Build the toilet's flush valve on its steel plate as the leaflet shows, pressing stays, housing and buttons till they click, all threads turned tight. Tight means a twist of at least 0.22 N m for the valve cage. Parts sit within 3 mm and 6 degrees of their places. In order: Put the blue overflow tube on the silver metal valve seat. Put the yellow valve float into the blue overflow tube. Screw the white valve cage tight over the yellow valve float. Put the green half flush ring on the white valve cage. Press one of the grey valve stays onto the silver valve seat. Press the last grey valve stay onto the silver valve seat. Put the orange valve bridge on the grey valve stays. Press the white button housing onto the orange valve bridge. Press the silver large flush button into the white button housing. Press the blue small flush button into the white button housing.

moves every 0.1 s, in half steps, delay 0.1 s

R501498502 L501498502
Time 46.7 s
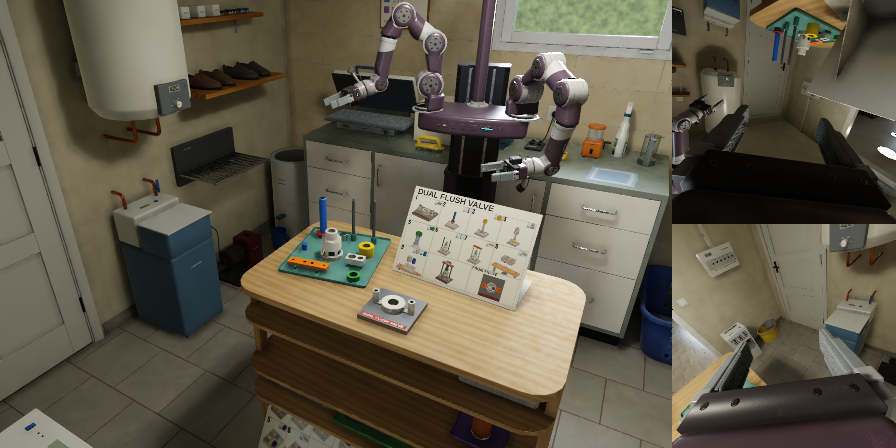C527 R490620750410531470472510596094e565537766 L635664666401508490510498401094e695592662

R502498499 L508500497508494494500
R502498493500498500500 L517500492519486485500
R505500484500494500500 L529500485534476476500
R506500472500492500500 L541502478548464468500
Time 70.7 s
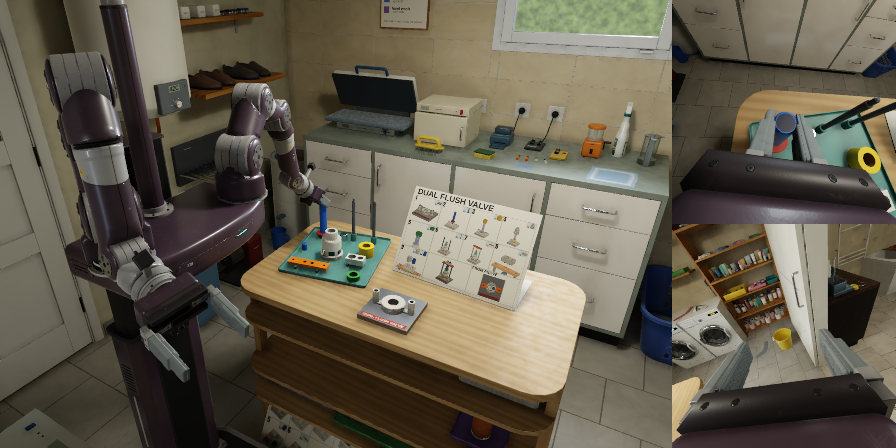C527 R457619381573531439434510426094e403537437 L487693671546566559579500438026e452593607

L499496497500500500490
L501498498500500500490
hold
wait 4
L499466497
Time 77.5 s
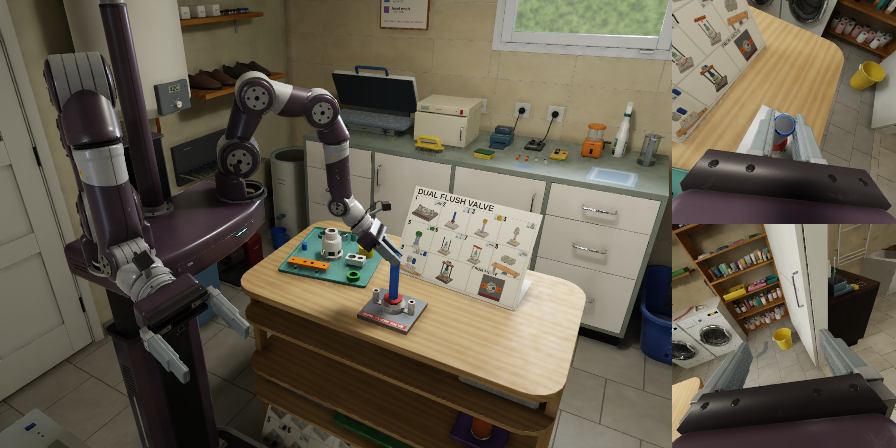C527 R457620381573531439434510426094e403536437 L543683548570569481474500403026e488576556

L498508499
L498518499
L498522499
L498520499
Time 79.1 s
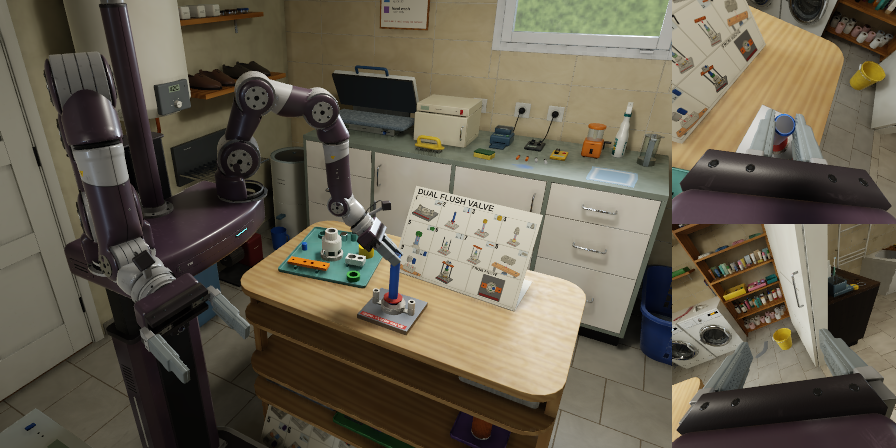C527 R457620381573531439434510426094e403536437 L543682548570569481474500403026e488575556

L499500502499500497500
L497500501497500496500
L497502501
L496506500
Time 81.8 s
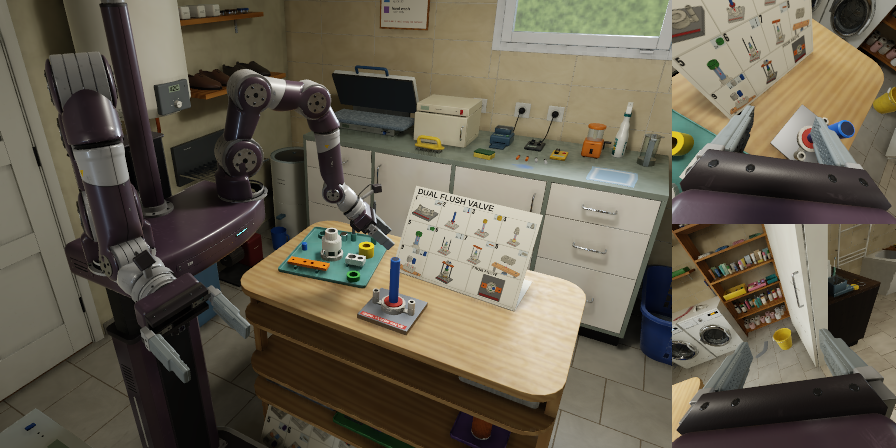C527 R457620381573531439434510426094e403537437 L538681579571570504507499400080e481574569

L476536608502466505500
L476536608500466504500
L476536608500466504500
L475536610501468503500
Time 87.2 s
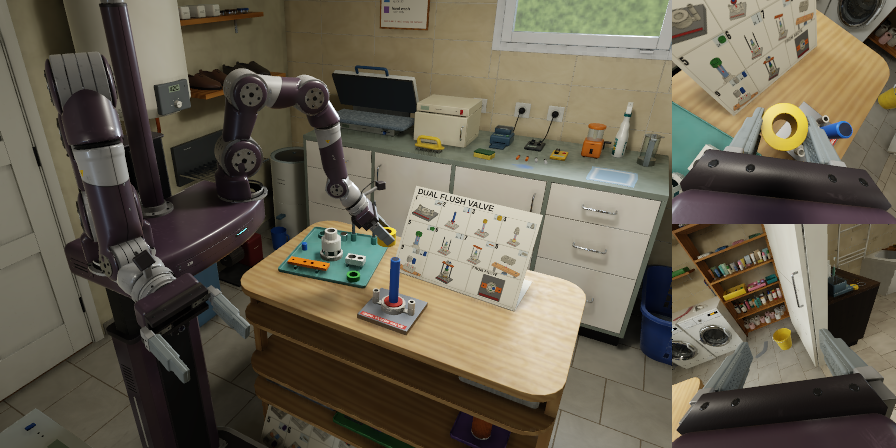C527 R457620381573531439434510426094e403537437 L540676568567574498496501400054e481567562

L517466397498536499500
L515474405498532499500
L508500435498522499500
L503522466
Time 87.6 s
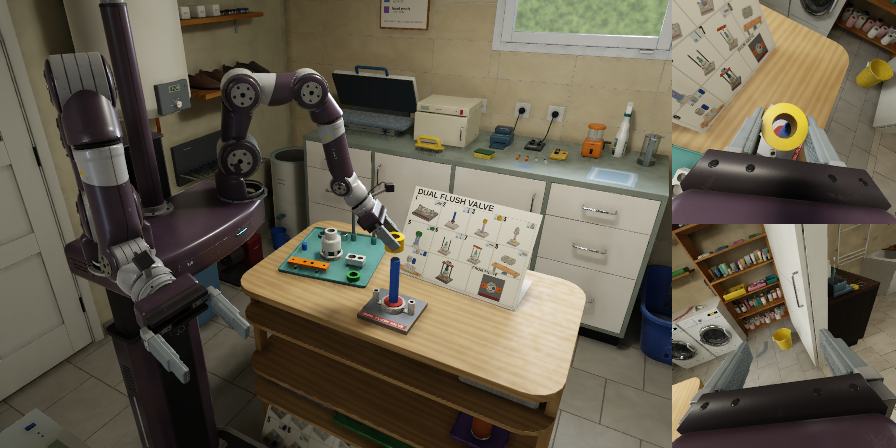C527 R457620381573531439434510426094e403537437 L543672549565574484476500403054e482564554

L501522489
L499508497500502500500
hold
hold
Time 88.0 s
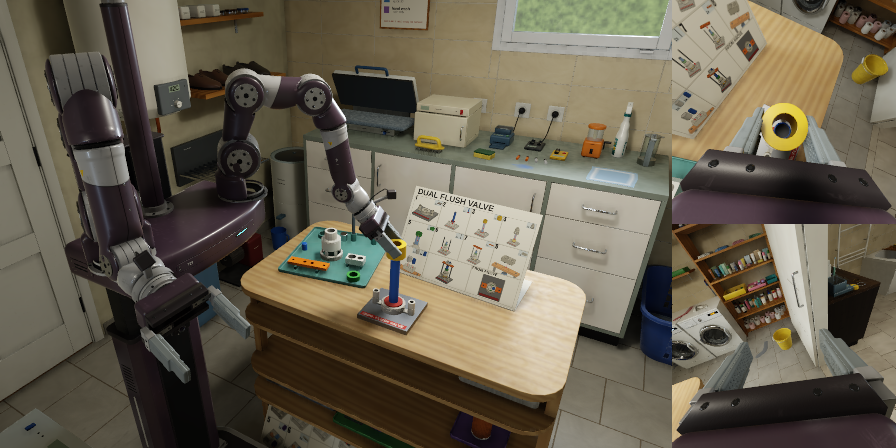C527 R457620381573531439434510426094e403537437 L543675548565574483474500403054e484567554

hold
hold
L496502498
L497506496
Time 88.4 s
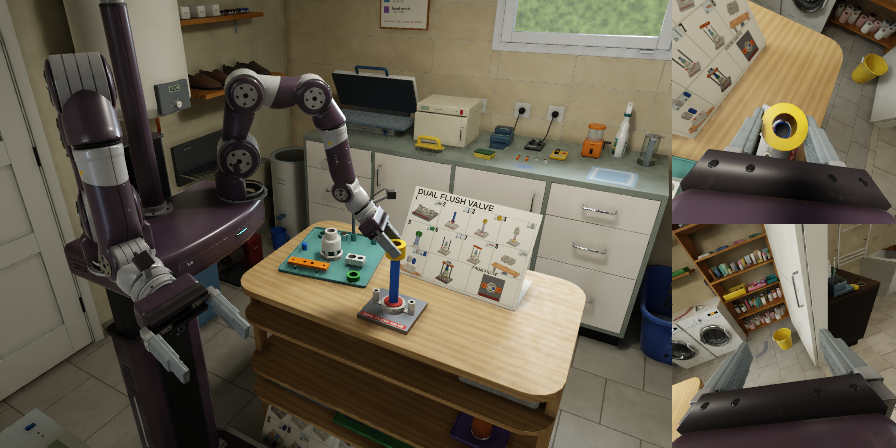C527 R457620381573531439434510426094e403537437 L543675548565574483474500403054e484567554

L497508496
L496510498
L498518499
L497528501
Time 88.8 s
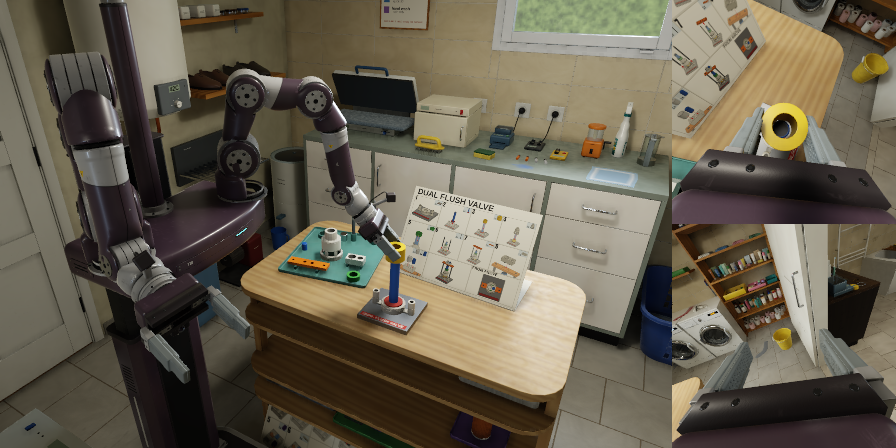C527 R457620381573531439434510426094e403537437 L543678547565574483474500403054e485569554

L497550501
L497572501
L497590501
L497596501
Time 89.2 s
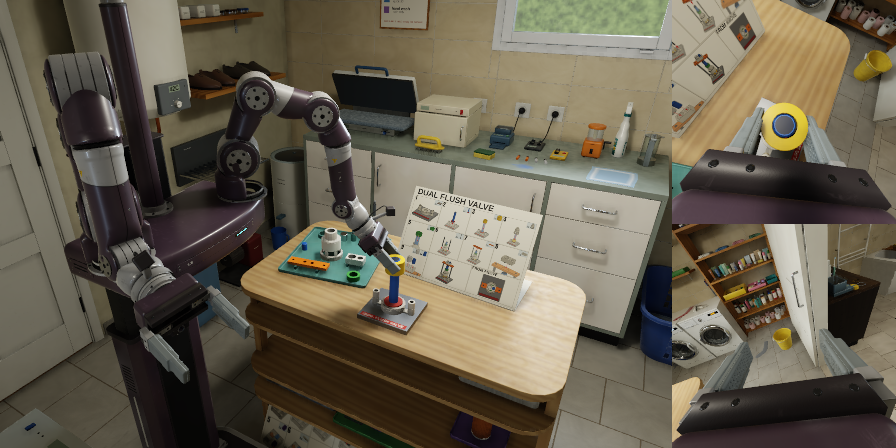C527 R457620381573531439434510426094e403537437 L543692547565574482474500404054e490582555

L496594500
L496586500
L496566500
L495542502
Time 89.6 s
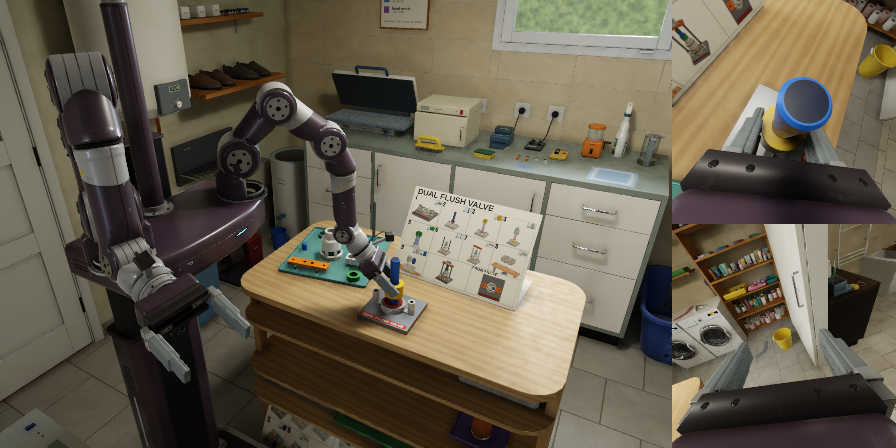C527 R457620381573531439434510426094e403537437 L543709547565574482474500404054e493597555

L496520500
hold
hold
hold
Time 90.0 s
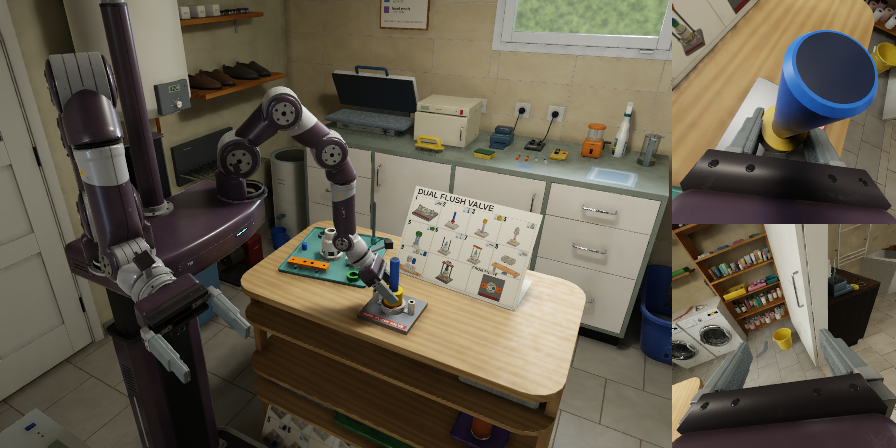C527 R457620381573531439434510426094e403537437 L543713547565574483474500403054e493602555

L497498501499500502510
hold
hold
hold
hold
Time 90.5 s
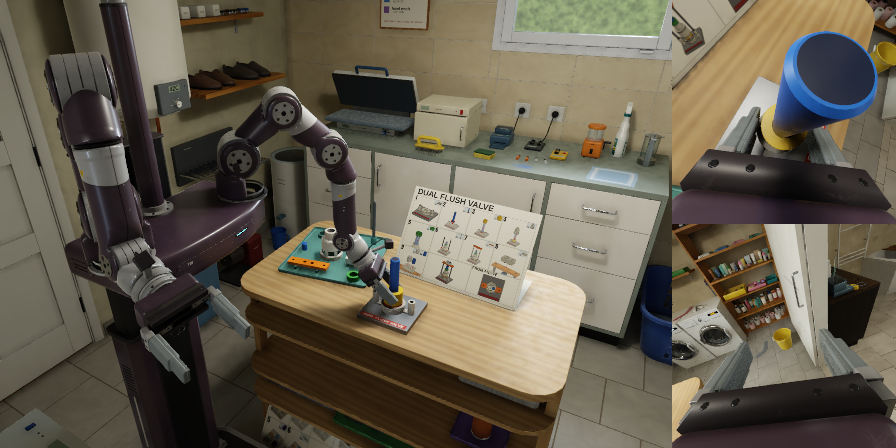C527 R457620381573531439434510426094e403537437 L543713547564575483474500403064e493602555

hold
L500466500
L500434500
L500408500
L498398499
L498392499
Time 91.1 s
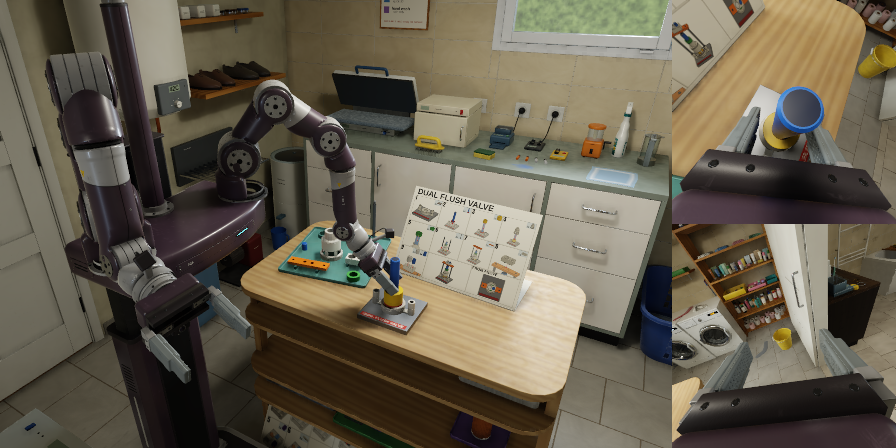C527 R457620381573531439434510426094e403537437 L543702547564575483474500403064e492591555

L500392500
L500392500
L496400507499498502504
L478444540497492510500
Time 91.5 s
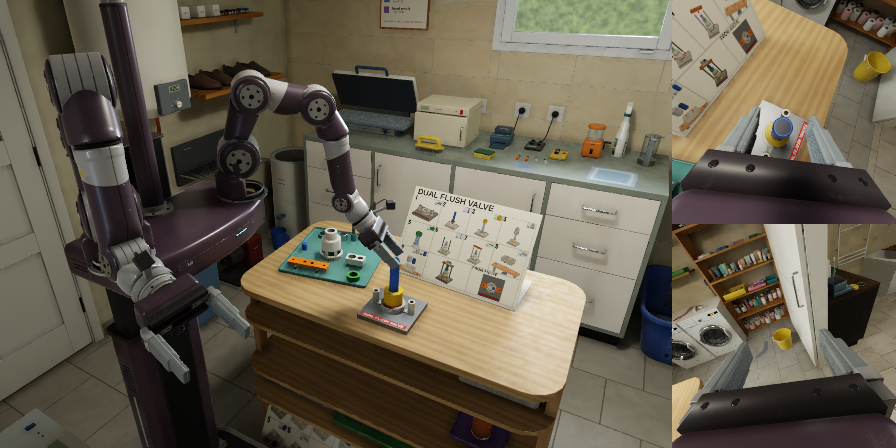C527 R457620381573531439434510426094e403537437 L542677547565574483474500403064e483566553

L457490575493484519500
L444518595489478526500
L442526599487476527500
L443528597486474524500
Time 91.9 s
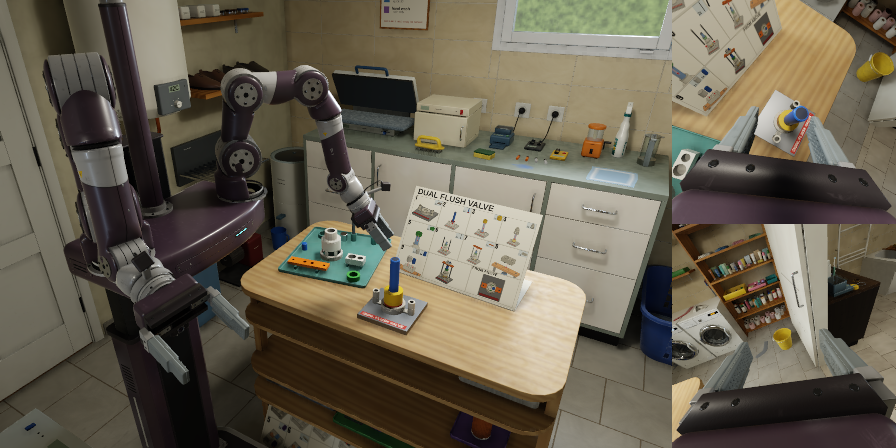C527 R457620381573531439434510426094e403537437 L535674560557581486484494401068e481562561

L442528596487474522500
L442528596489472523500
L442526596490470524500
L442526596495470524500
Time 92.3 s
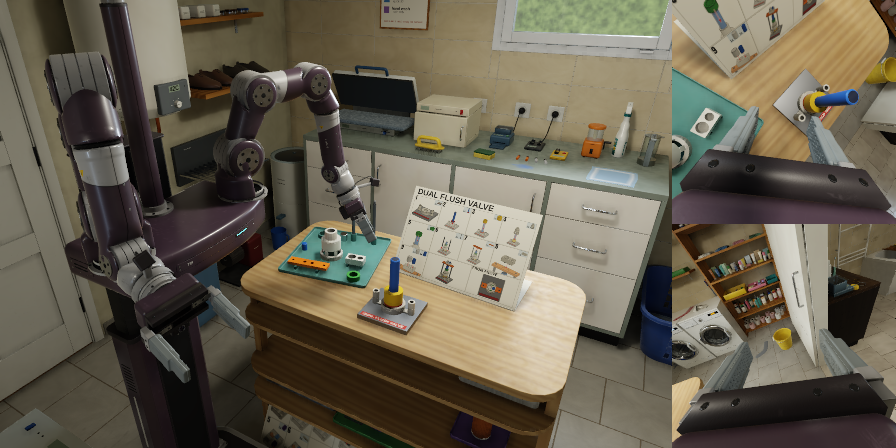C527 R457620381573531439434510426094e403537437 L523681583544589487507482402068e481563581

L441526598499468524500
L442526599505468527500
L441526598506468529500
L446522587506472525500
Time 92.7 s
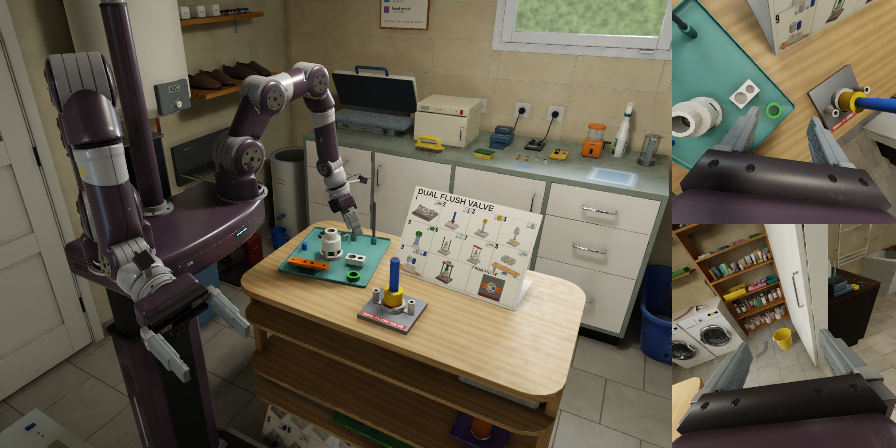C527 R457620381573531439434510426094e403537437 L512686601532594493529483406068e480565591

L455518574505476522500
L459516565503480521500
L462516559502482519500
L463514557502482519500
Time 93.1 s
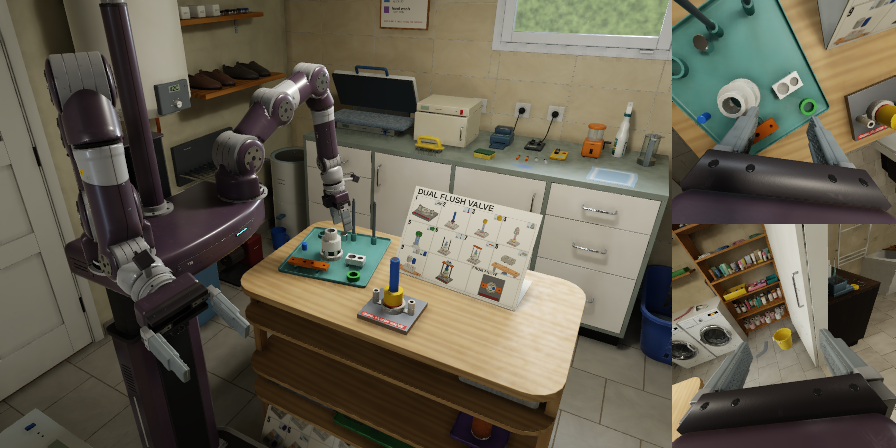C527 R457619381573531439434510426094e403537437 L502690618515599499548492413068e480568603

L464512556502482519500
L464518551503484517500
L467526544502488514500
L476522531502492510500
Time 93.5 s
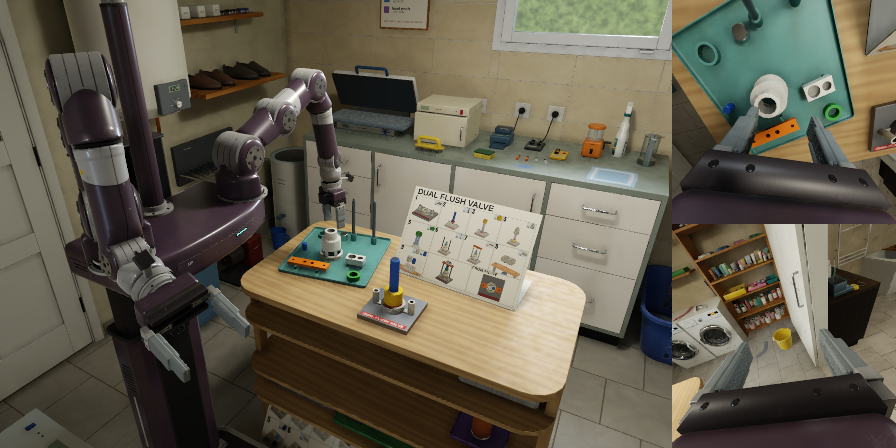C527 R457619381573531439434510426094e403537437 L495694629504600501559498419068e478574607

L488510514
L496502503501498503500
hold
hold
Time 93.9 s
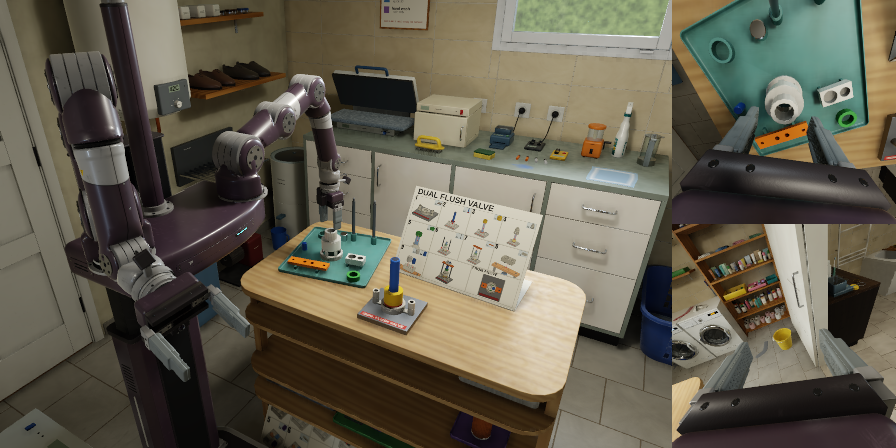C527 R457619381573531439434510426094e403537437 L493697633501600501561500421068e477576608

L498498499
L498508499
L499526497
L499540497
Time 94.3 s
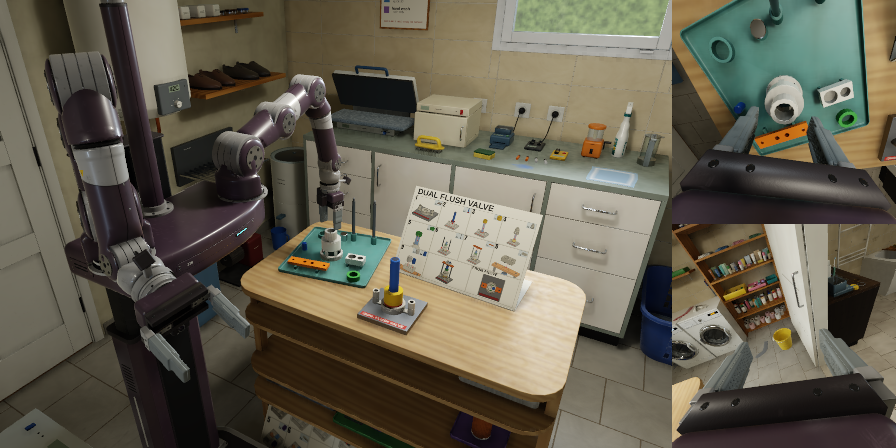C527 R457619381573531439434510426094e403537437 L493698633500600501561500421068e478578609

L499540497501502498500
L500534500
L498526499
L497516496
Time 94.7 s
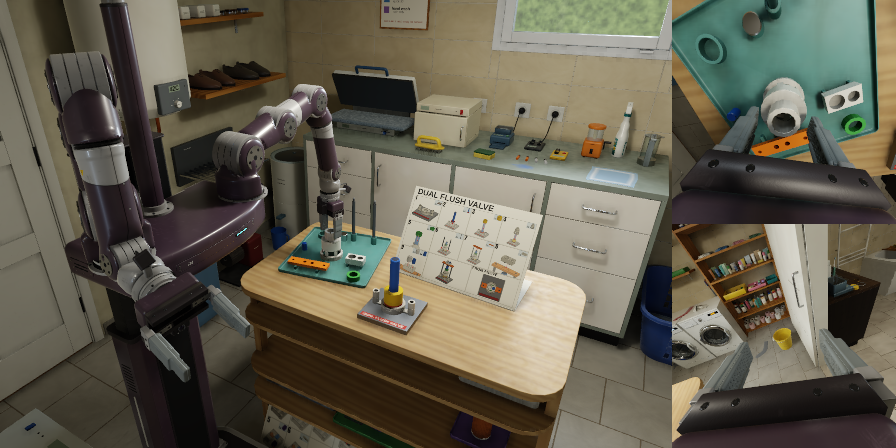C527 R457619381573531439434510426094e403537437 L493706633501600501560500420068e479585610

hold
hold
L500498500500500500460
L500498500500500500460
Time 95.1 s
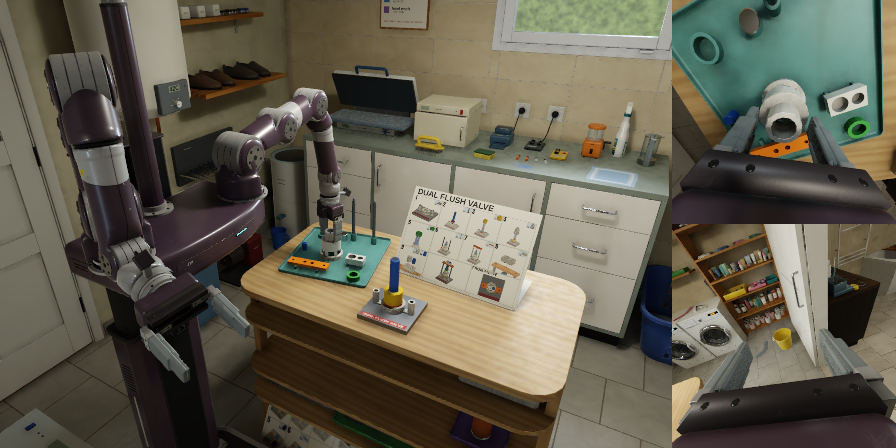C527 R457619381573531439434510426094e403537437 L493708632501600501560500420067e479586610

L499498497500500500460
L499498497500500500490
L499498497500500500490
L498498499500500500490
hold
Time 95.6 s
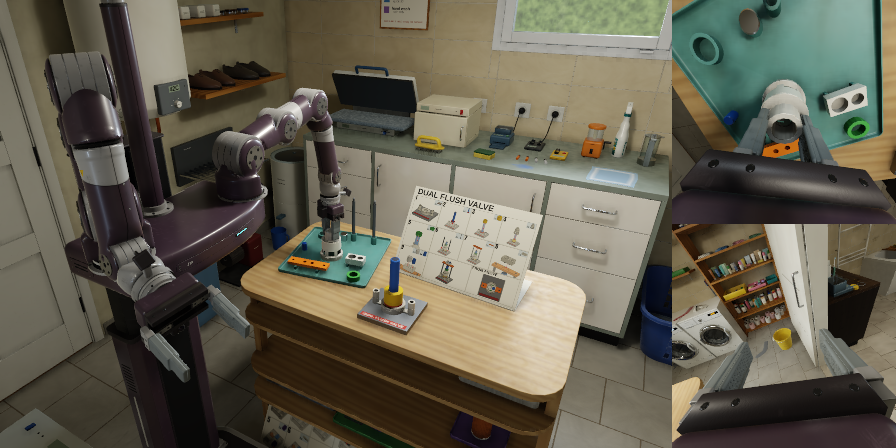C527 R457619381573531439434510426094e403537437 L493708632501600501560500420042e479586610

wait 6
L499498497
hold
hold
L500466496
L503434490
L513414473500506500500
L524416452497512501500
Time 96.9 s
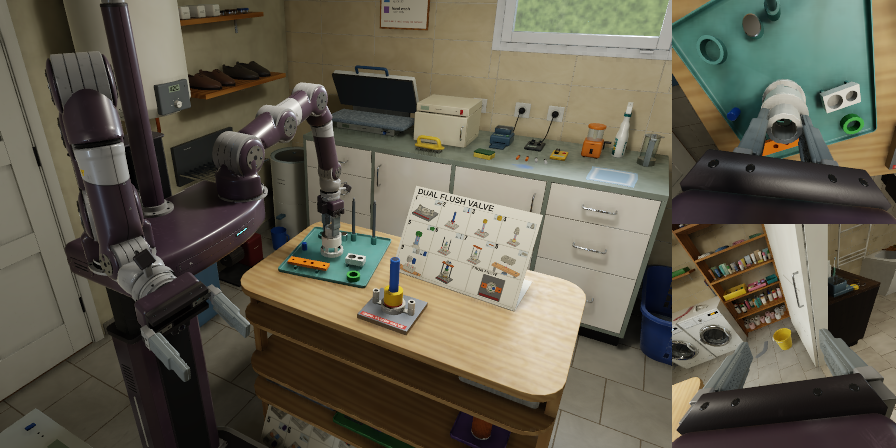C527 R457619382573531439434510426094e403537437 L494700631501600501560500420042e479576607

L538426432497520501500
L546440420497524501500
L549450415498526499500
L550452413498526499500
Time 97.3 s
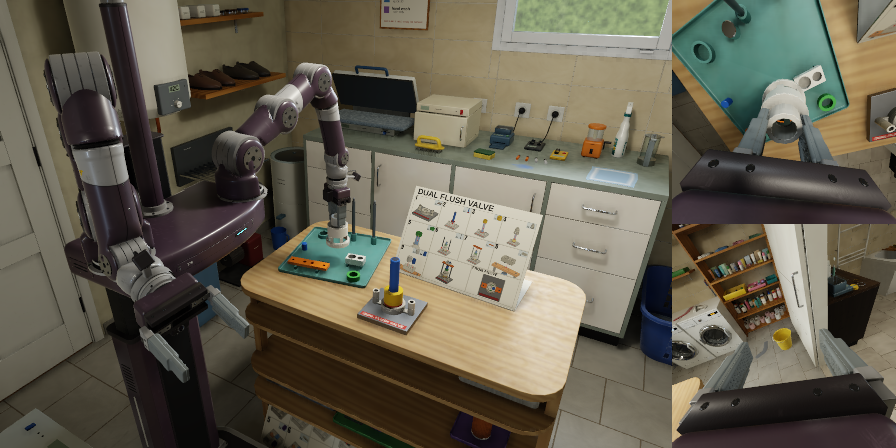C527 R457619381573531439434510426094e403537437 L500687619501600501550500413042e483566599

L548450412498528499500
L548450412498528499500
L547450414498528499500
L548450412500528500500
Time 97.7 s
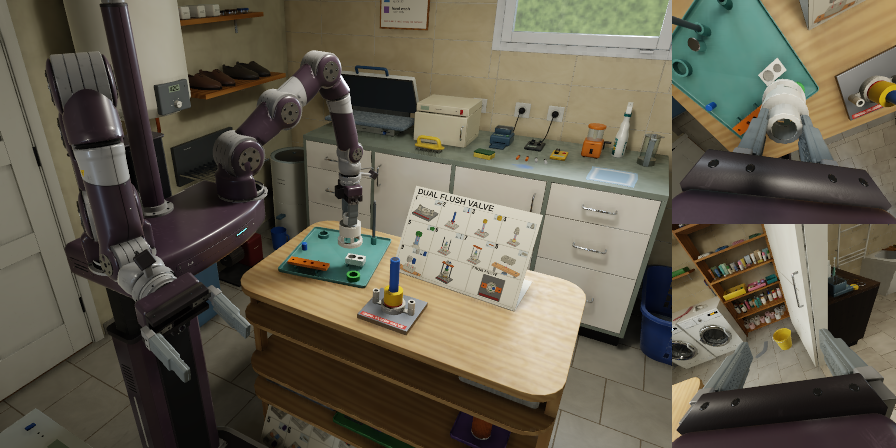C527 R457620381573531439434510426094e403537437 L512676599501600500530500405042e490554581

L547452414500530500500
L547452414498530499500
L547450414497528501500
L550450413497528501500
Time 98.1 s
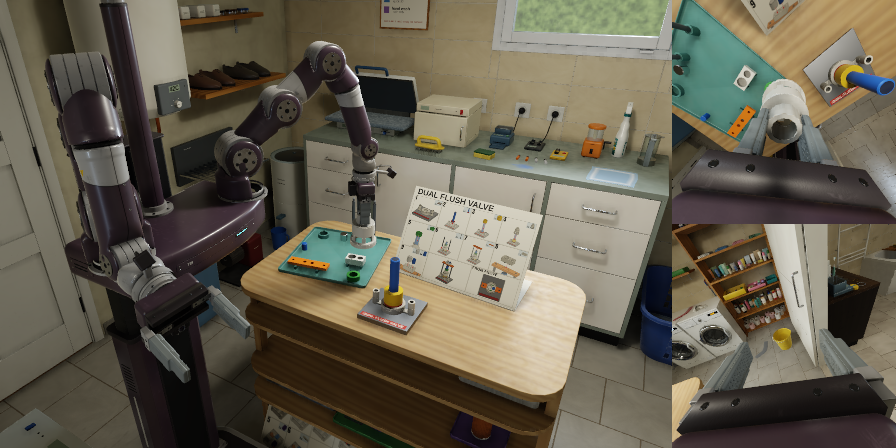C527 R457620381573531439434510426094e403537437 L522666581501600500509500400042e492547566

L550450413498528499500
L549452415498528499500
L549452415498526499500
L548456417498526499500
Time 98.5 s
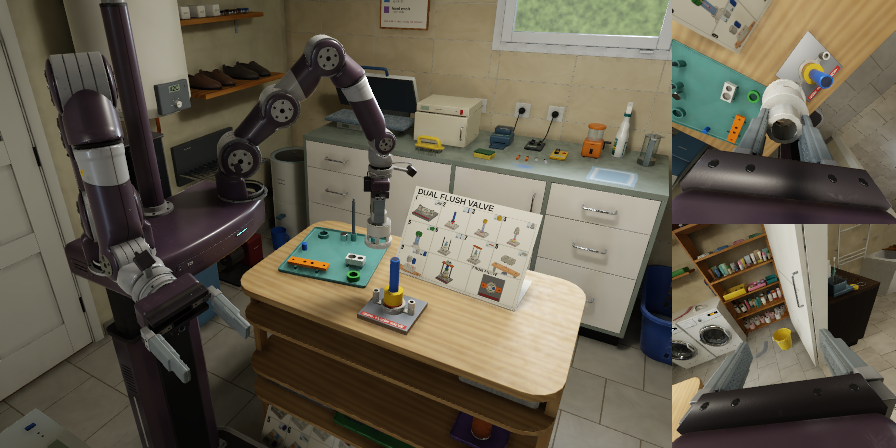C527 R457620381573531439434510426094e403537437 L531658565500600500492500400042e492544556

L541478426498522499500
L531506442500516500500
L519530467500510500500
L507538486
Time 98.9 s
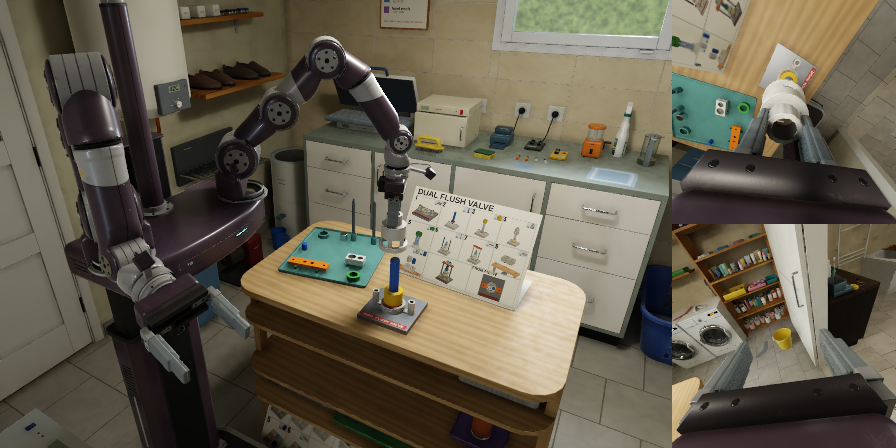C527 R457620381573531439434510426094e403537437 L540655549500600500476500403042e495546547

L499526497
L497508501499500497500
hold
hold
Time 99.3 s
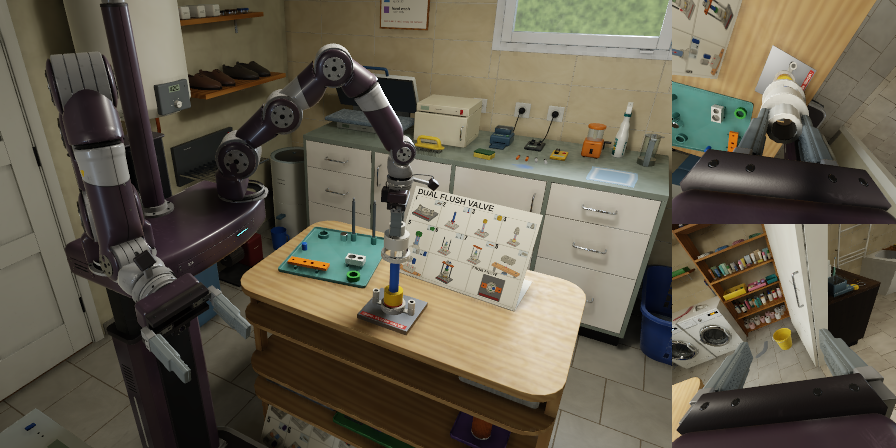C527 R457620381573531439434510426094e403536437 L541659548500600500475500403042e497548547

L499502497
L500510496499500497500
L499518497
L496524500
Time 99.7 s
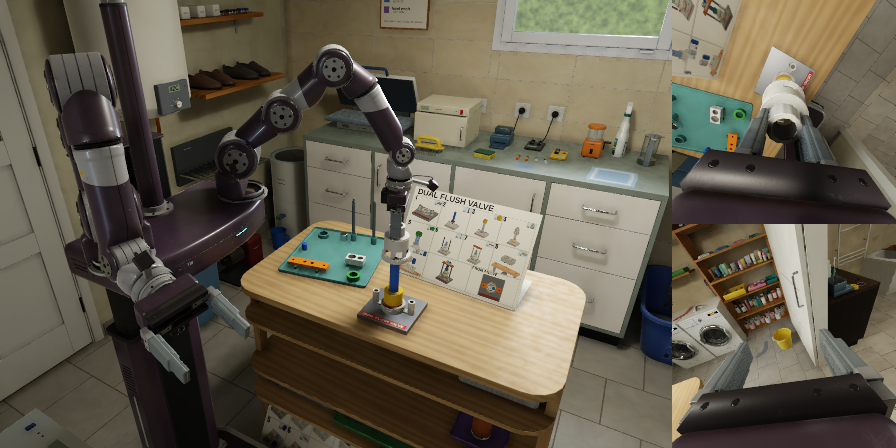C527 R457620381573531439434510426094e403537437 L541661548501600500475500403042e497549546

L496544500
L497564501
L498584499
L497598501
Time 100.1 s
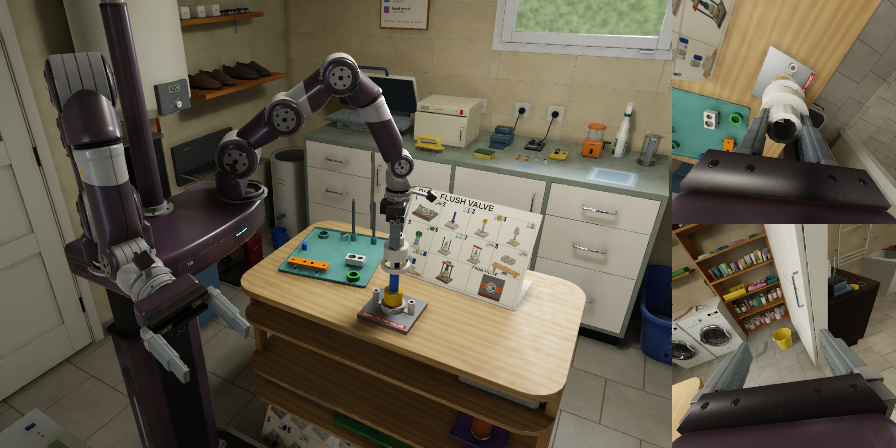C527 R457620381573531439434510426094e403537437 L541670548501600499475500403042e502555547

L497602501
L496594500
L496570500
L496548500
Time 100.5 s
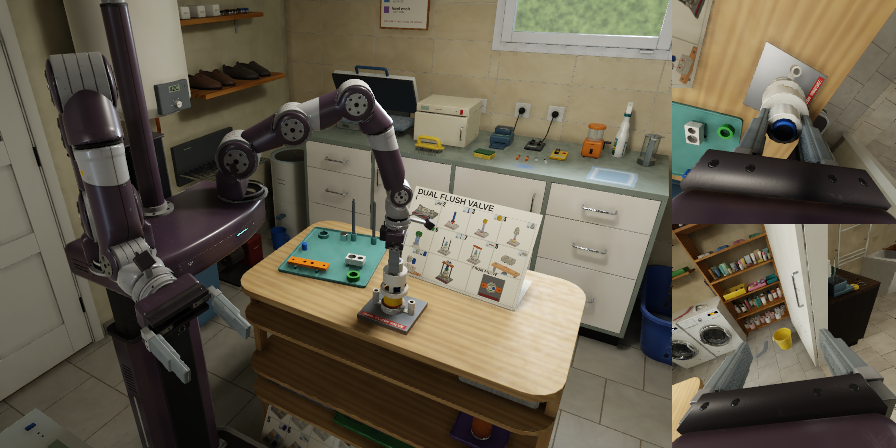C527 R457620381573531439434510426094e403536437 L541693548501600499475500403042e512574547

L498522499
hold
hold
hold
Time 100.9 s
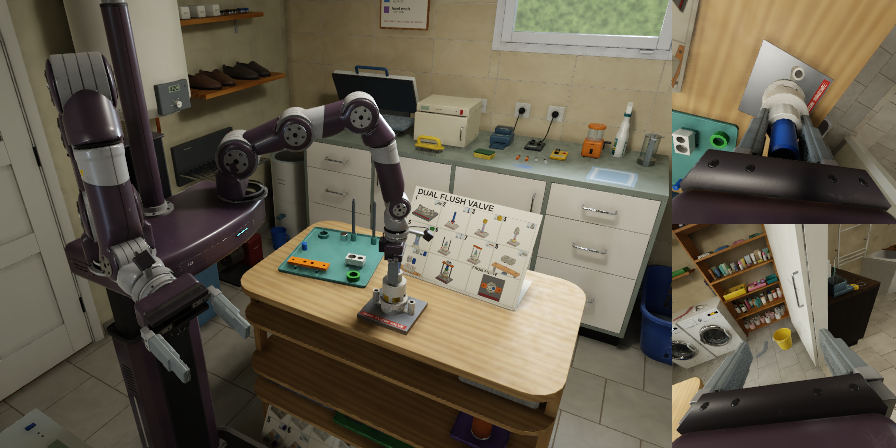C527 R457620381573531439434510426094e403536437 L541698547502600499475500403042e513576547

hold
hold
L496498503
hold
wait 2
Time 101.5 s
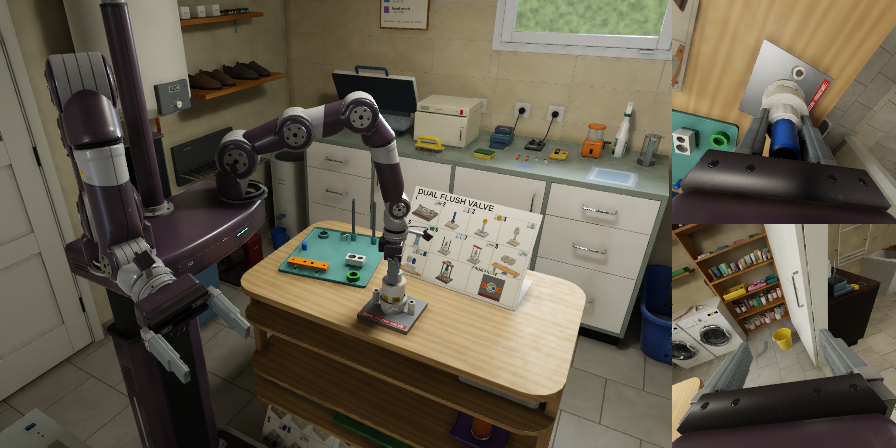C527 R457620381573531439434510426094e403537437 L541698548502600499475500403042e513576547

L499498502
L499500502
L499502502
L497504501
L497506501
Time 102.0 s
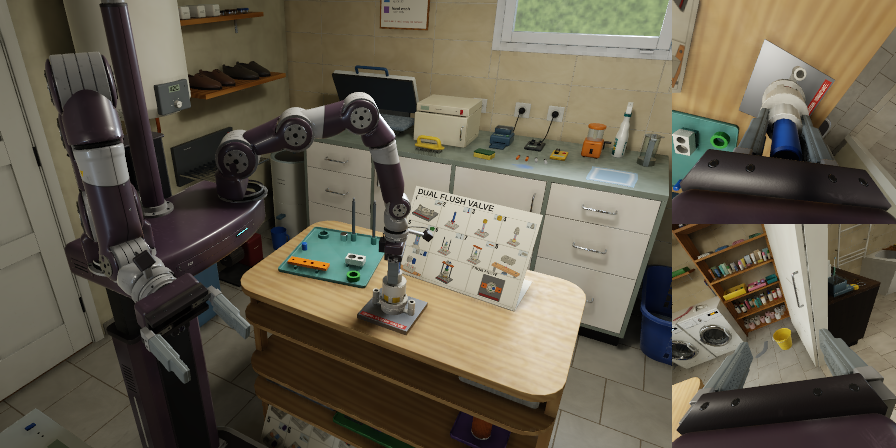C527 R457620381573531439434510426094e403537437 L541698548502600499475500403042e513577547

L497508501
hold
hold
hold
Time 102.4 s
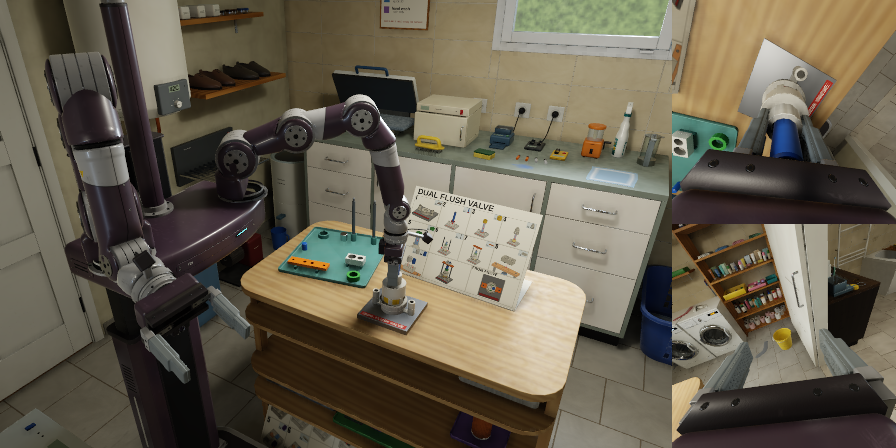C527 R457620381573531439434510426094e403537437 L541700548502600499475500403042e513578548

L497500501
L497504501500508500500
L499502502500544500500
L499500502500586500500
L499500502500608500500
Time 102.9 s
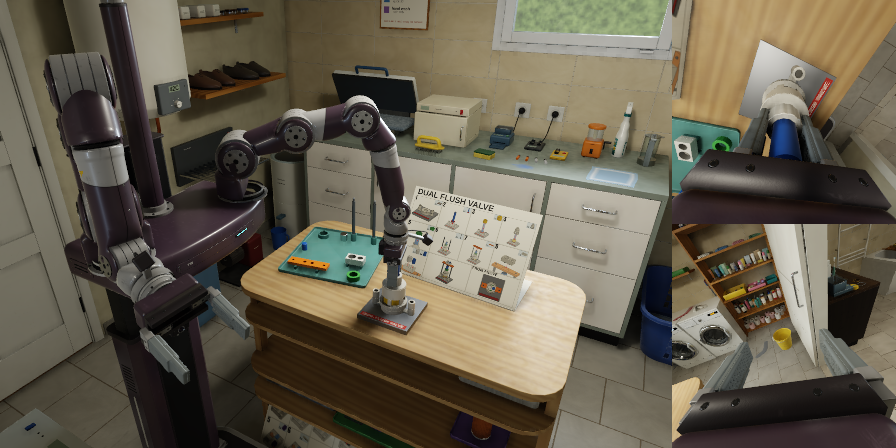C527 R457620381573531439434510426094e403537437 L541700548502600500455500411042e513579547

L497500501500612500500
L497500501500612500500
L497500501500612500500
L497500501500612500500
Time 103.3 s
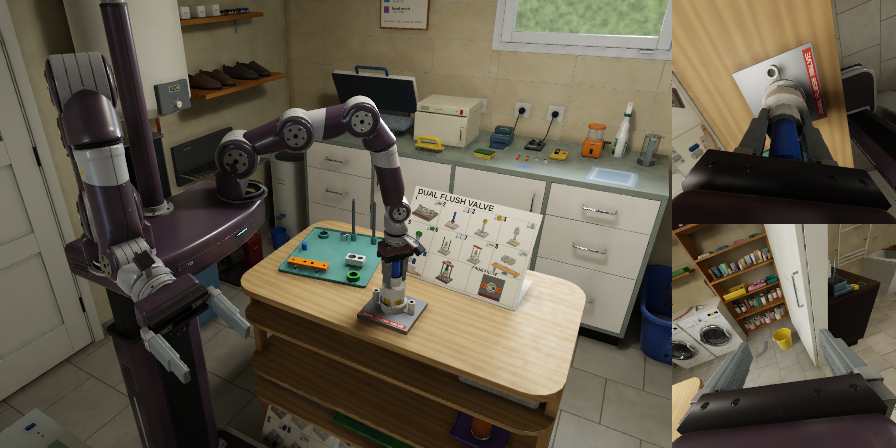C527 R457620381573531439434510426094e403537437 L541701548501600500404501471042e513579547

L497500501500610500500
L497500501500610500500
L496500500500612500500
L496500500500612500500
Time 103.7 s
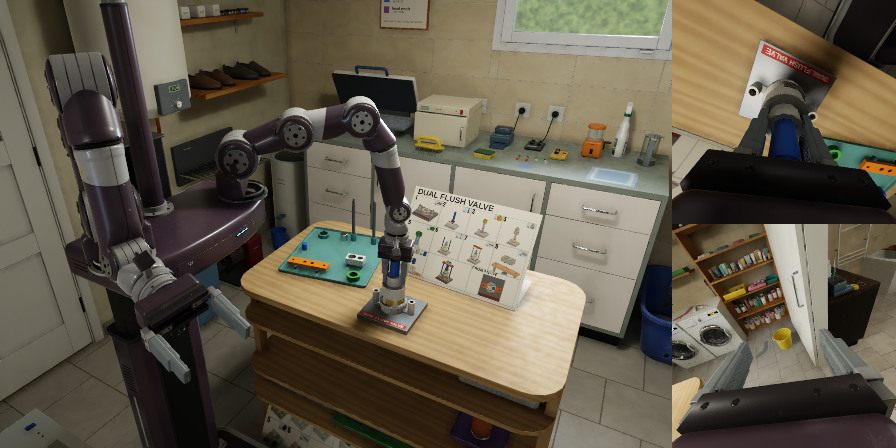C527 R457620381573531439434510426094e403537437 L541701548501600500413501549042e513579547

L496500500500614500500
L495500502500612500500
L495500502498612499500
L495500502498610499500
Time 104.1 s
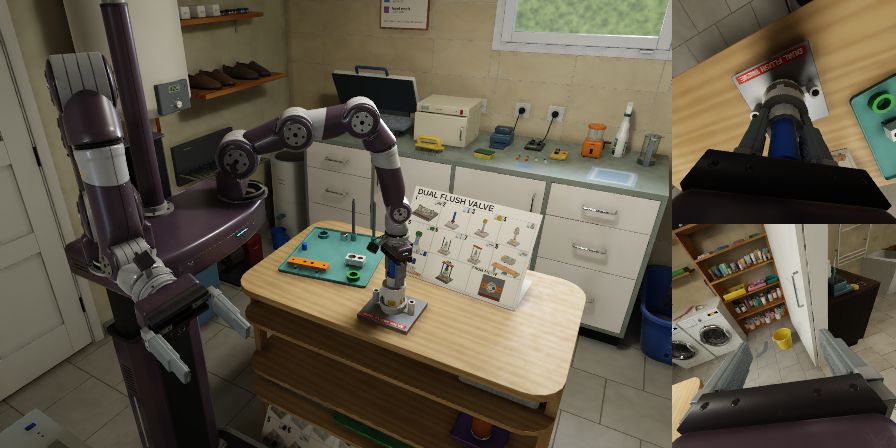C527 R457620381573531439434510426094e403536437 L541701548501600500477500597042e513580547

L495500502498610499500
L495500502498612499500
L495500502498612499500
L494500504498612499500
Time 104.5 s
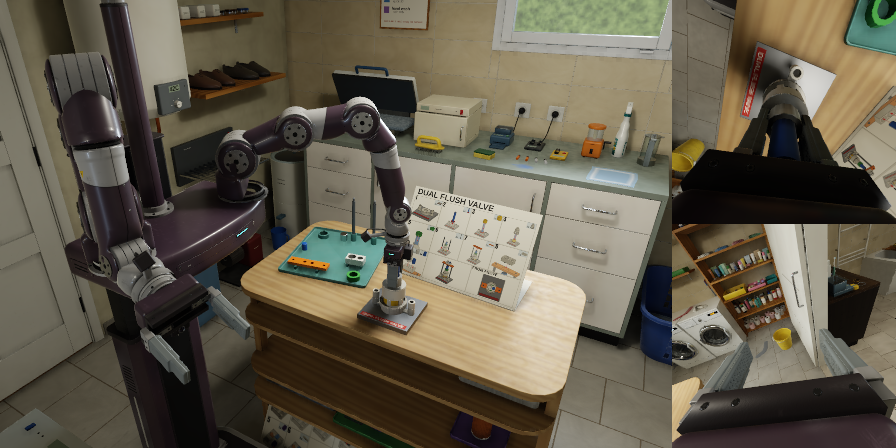C527 R457620381573531439434510426094e403536437 L541701548501600500545499589042e513580547

L494500504500610500500
L496500505500610500500
L496500505500612500500
L496500505500612500500
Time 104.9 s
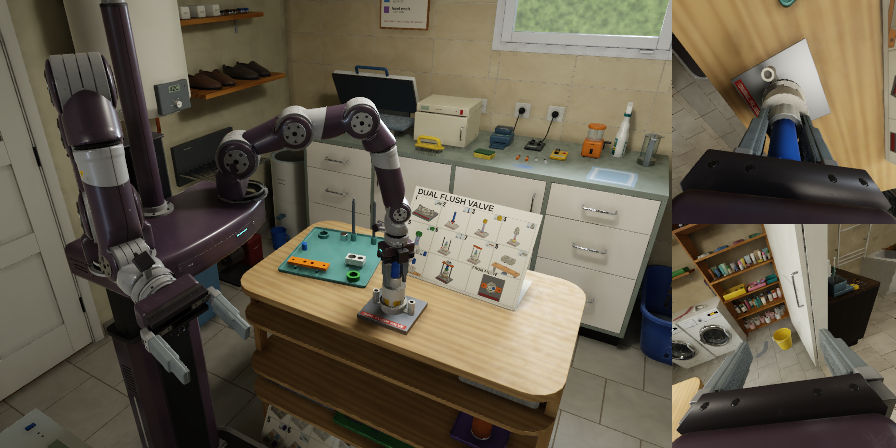C527 R457620381573531439434510426094e403536437 L541701548501600500596499528042e513580547

L496500505500610500500
L496500505500612500500
L497500505500612500500
L497500505500612500500
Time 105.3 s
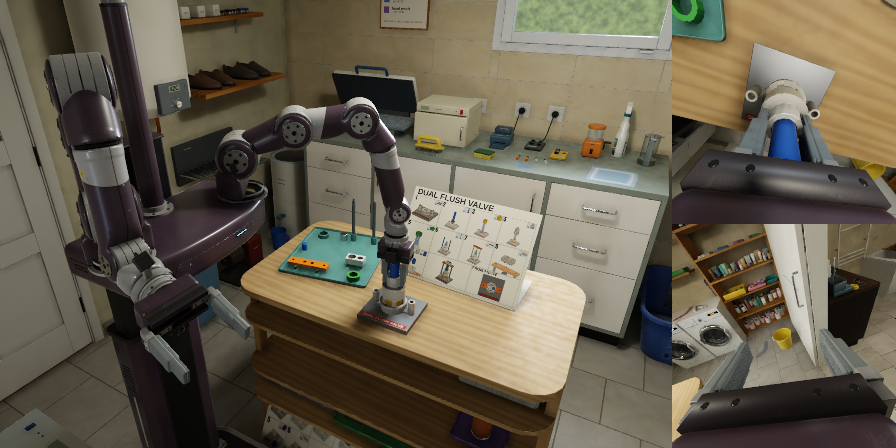C527 R457620381573531439434510426094e403536437 L541701548501600500581499441042e513580547

L497500505500604500500
L498500504500566500500
hold
hold
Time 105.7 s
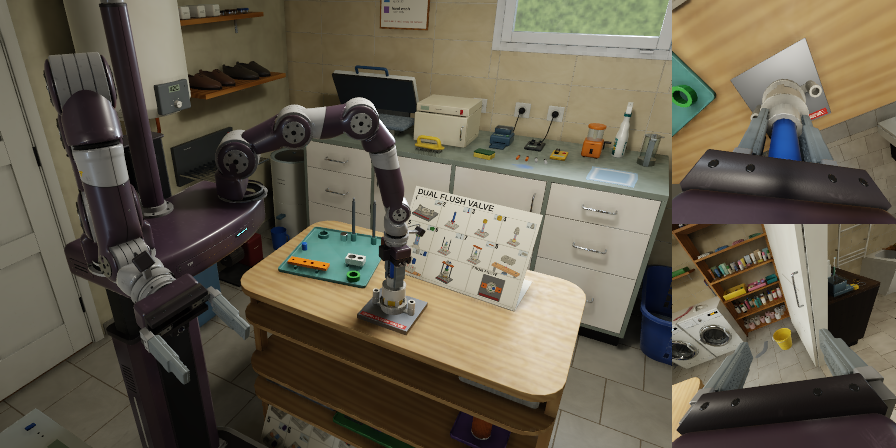C527 R457620381573531439434510426094e403536437 L541701548501600500533499406042e513580547

hold
L498500504500500500513
hold
hold
